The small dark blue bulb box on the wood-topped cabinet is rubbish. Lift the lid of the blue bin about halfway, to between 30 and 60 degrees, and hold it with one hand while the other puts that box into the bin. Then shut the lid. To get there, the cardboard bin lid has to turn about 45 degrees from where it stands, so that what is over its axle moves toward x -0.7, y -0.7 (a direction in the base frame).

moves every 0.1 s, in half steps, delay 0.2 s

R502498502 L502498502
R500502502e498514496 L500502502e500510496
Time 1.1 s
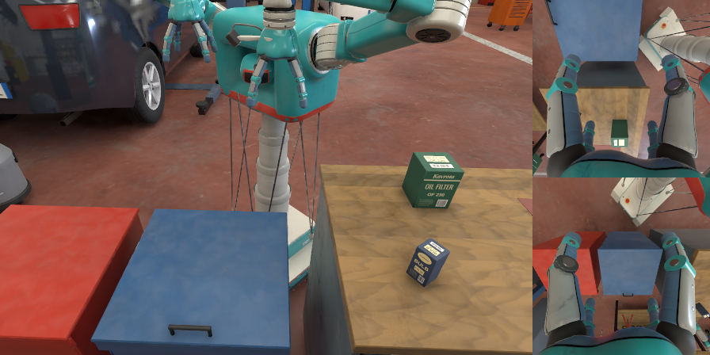C536 R453552459500600500568500427126t500427623i572500623m500572623r428500623e410511517 L507560405500600500432500573126t500573623i573500623m500427623r427500623e578519403

R500514500e493540489 L500512500e495530492
R500528500e491564483 L500528500e495550488
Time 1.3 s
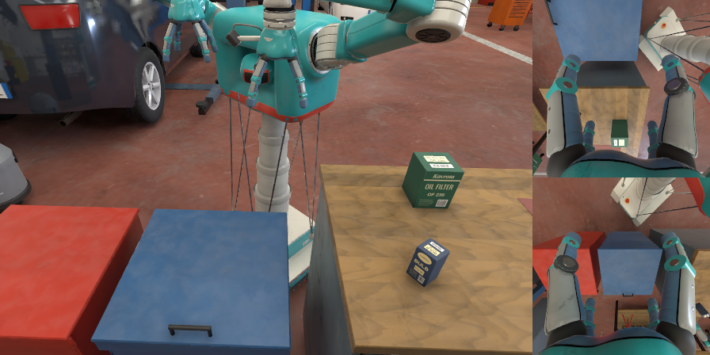C536 R453552459500600500568500427126t500427623i572500623m500572623r428500623e410512516 L507560405500600500432500573126t500573623i573500623m500427623r427500623e578520403

R500540500e490576481 L502540500e495562486
R502550500e491580483 L502550500e497566486
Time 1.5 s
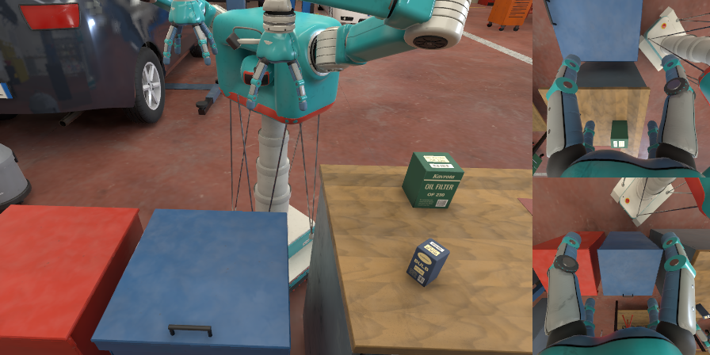C536 R453555459500600500568500427126t500427623i572500623m500572623r428500623e409519515 L507563405500600500431500573126t500573623i573500623m500427623r427500623e577525402

R502550502e493572485 L502550500e495562490
R502544502e495564488 L500544502e495556492
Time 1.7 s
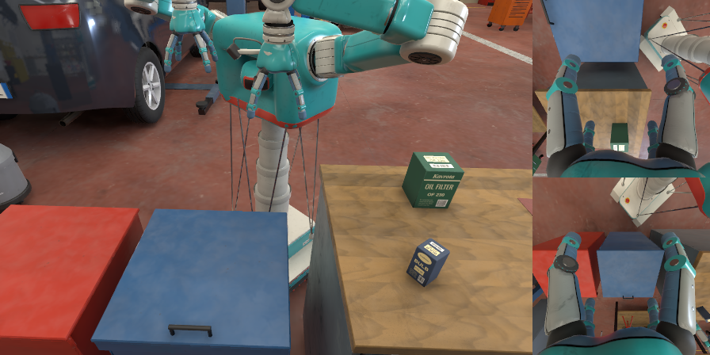C536 R453559459500600500568500427126t500427623i572500623m500572623r428500623e409523514 L507567405500600500431500573126t500573623i573500623m500427623r427500623e577528401

R500540502e497560488 L500540502e495554492
R500540500e497558490 L500540502e495554492
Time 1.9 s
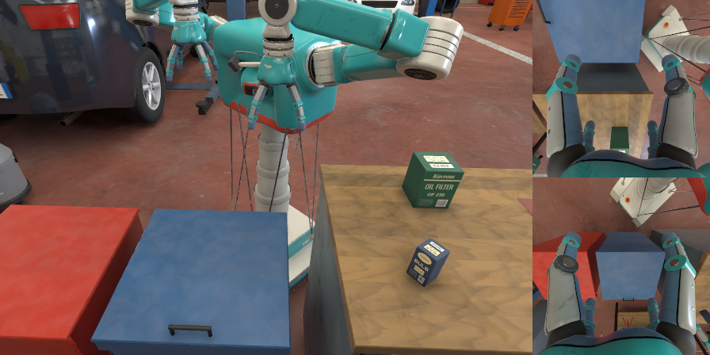C536 R453565459500600500568500427126t500427623i572500623m500572623r428500623e408532512 L507573405500600500431500573126t500573623i573500623m500427623r427500623e577535400

R502540500e497558490 L502540500e493556493
R502540502e497560488 L502540502e493558491
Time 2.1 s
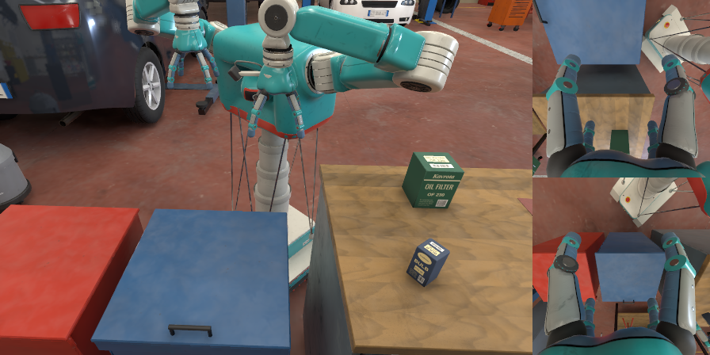C536 R453571459500600500568500427126t500427623i572500623m500572623r428500623e407541510 L507579405500600500431500573126t500573623i573500623m500427623r427500623e576544399

R502536502e497554490 L502536502e493552491
R500532502e499548490 L500532502e495548492
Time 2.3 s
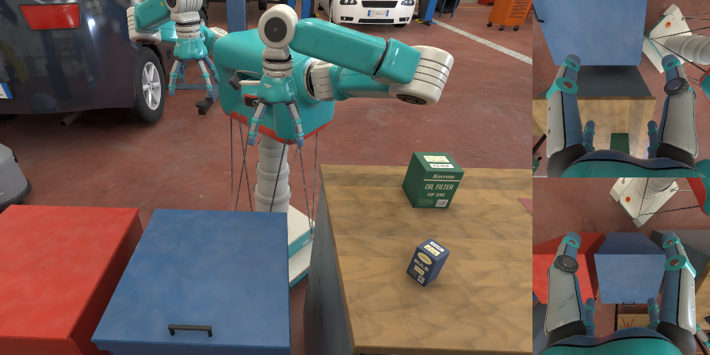C536 R453574459500600500568500427126t500427623i572500623m500572623r428500623e407544510 L507582405500600500431500573126t500573623i573500623m500427623r427500623e576547398

R500532502e499550490 L500532502e493550493
R502526502e503550488 L502526502e489556491
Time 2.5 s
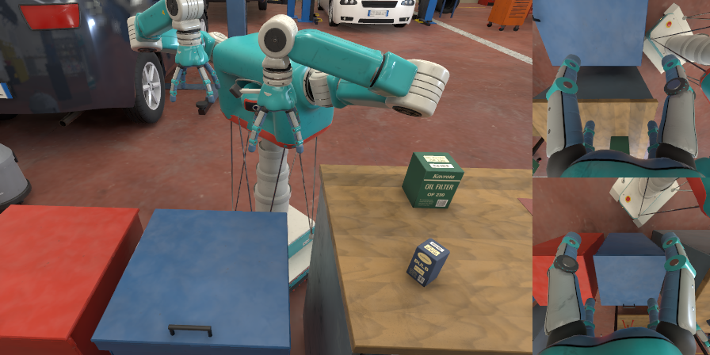C536 R453578459500600500568500427126t500427623i572500623m500572623r428500623e407550508 L507586405500600500431500573126t500573623i573500623m500427623r427500623e575553397

R502512502e503536490 L502512502e491540491
R502500502e503516494 L502500502e493520493
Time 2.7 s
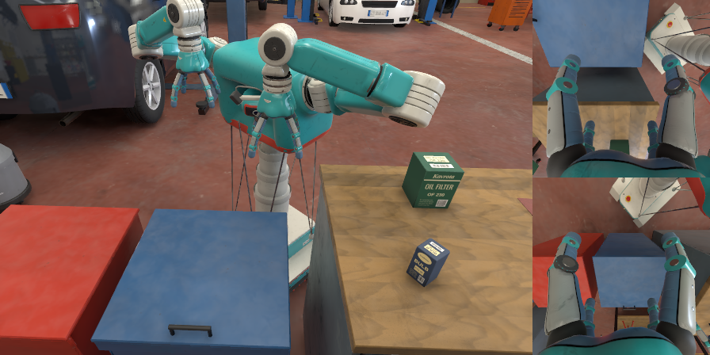C536 R452582459500600500568500427126t500427623i572500623m500572623r428500623e406556508 L507590405500600500431500573126t500573623i573500623m500427623r427500623e574558396

hold
hold
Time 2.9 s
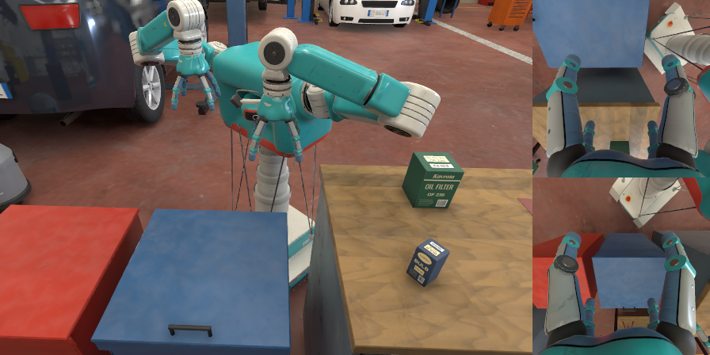C536 R453583459500600500568500427126t500427623i572500623m500572623r428500623e407560506 L507591405500600500431500573126t500573623i573500623m500427623r427500623e573563395

hold
Rt500501500i499500500m500499500r501500500 L502498500t500499500i499500500m500501500r501500500
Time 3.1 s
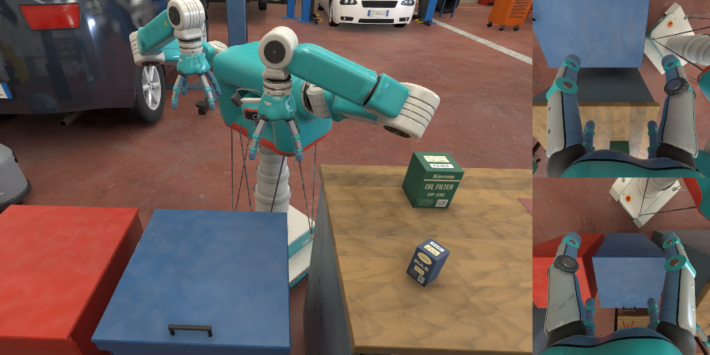C536 R453583459500600500568500427126t500427623i572500623m500572623r428500623e407560506 L507591405500600500431500573126t500573623i573500623m500427623r427500623e573564395

R498502498500504496500t500509500i491500500m500491500r509500500 L506498498t500491500i491500500m500509500r509500500
R493506491497512490500t500512500i488500500m500488500r512500500e487500509 L513496491500502500500t500488500i488500500m500512500r512500500
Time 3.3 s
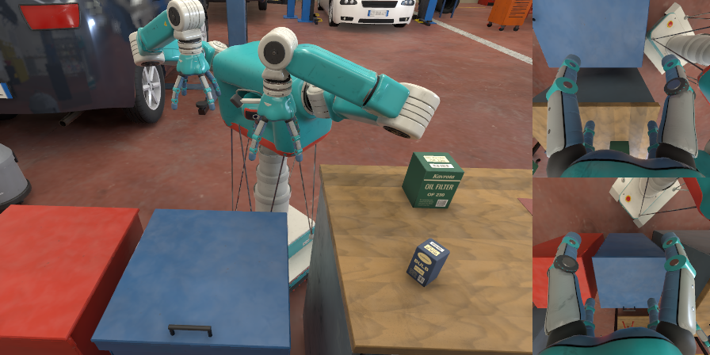C536 R453583459500600500568500427126t500427623i572500623m500572623r428500623e407560506 L507591405500600500431500573126t500573623i573500623m500427623r427500623e573564395

R486512481495520484500t500511500i489500500m500489500r511500500e477498518 L521496482500504500500t500489500i489500500m500511500r511500500
R482518475492524481500t500508499i490500499m500490499r510500499e472502522 L530496475500504500500t500492500i489500500m500511500r511500500
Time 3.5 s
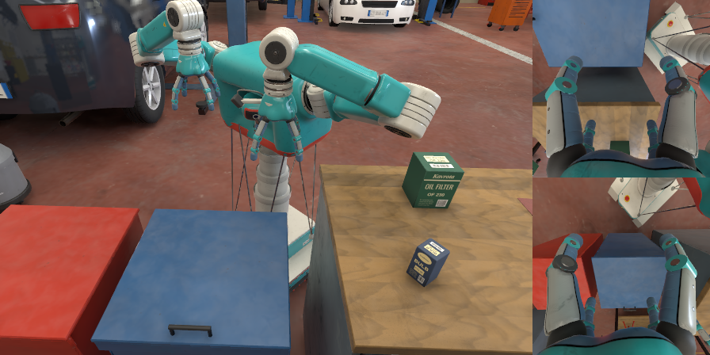C536 R452584458504600499565497424116t500435624i565500624m500565624r435500624e405561507 L508591404500600500432500573117t500565624i565500624m500435624r435500624e574564396

R475528466492528477500t500506500i490500500m500490500r510500500e468514523 L539496467500504500500t500494500i496500500m500504500r504500500
R471532458492528475500t500505500i489500500m500489500r511500500e469526519 L545494460500504500500t500495500i496500500m500504500r504500500
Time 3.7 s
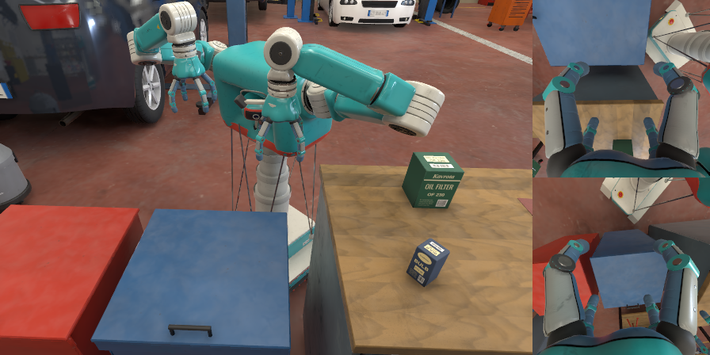C536 R451585456509600497560492420107t500440623i560500624m500560624r440500624e404560508 L510591402500600500433500574108t500561623i561500623m500439623r439500623e576563396

R466536455490528475500t500506500i495500500m500495500r505500500e471544512 L550492454500504502500t500500501i495500500m500505500r505500500
R466540453490530477500t500507500i496500500m500496500r504500500e476552506 L554492451500504502500t500490501i476500499m500524499r524500499
